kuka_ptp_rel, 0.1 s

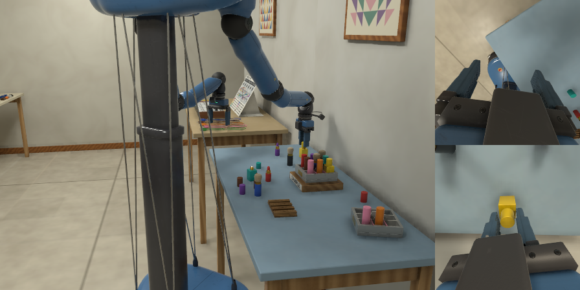R joints 8 36 45 0 -82 -150, 629 -290 75, 0 0 -100, 61 79 0, 32. L joints -10 15 95 0 -110 10, 514 139 161, 0 0 -100, 0 -100 0, 94. Torso joints 786. Base. Camera -1246 -973 625, 81 52 -27, 54 -84 -1

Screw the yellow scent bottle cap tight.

R: PTP_REL {A1 -0.02, A2 0.07, A3 -0.12, A4 -0.01, A5 0.04, A6 -2.26}
R: GRIP(13.8)
